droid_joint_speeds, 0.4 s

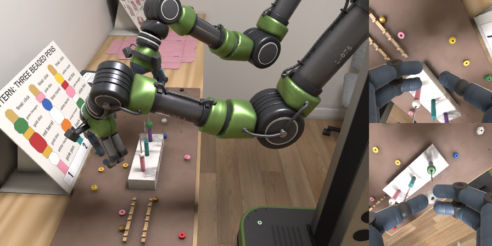R joints -28 26 98 17 -87 158, 567 74 200, 0 -1 -100, -58 -82 1, 5, tips 0 -11 129, 12 11 130, -12 10 130. L joints 9 24 89 29 -84 136, 648 253 135, 0 0 -100, 76 -65 0, 19, tips 0 19 130, 12 -18 131, -12 -17 131. Torso joints 650. Base. Camera 423 858 666, 5 -82 -57, -100 -6 0

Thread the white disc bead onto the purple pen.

[-0.10, 0.38, -0.73, -0.33, -0.35, 0.02, 0.97, 0.000, 0.000, 0.000, 0.000, 0.000, 0.000, 0.000, 0.000, 0.000, 0.00, 0.00, 0.00, 0.00, 0.00, 0.00, 0.85, 0.000, 0.000, 0.000, 0.000, 0.000, 0.000, 0.000, 0.000, 0.000, 0.000, 0.000, 0.000, 0.000]
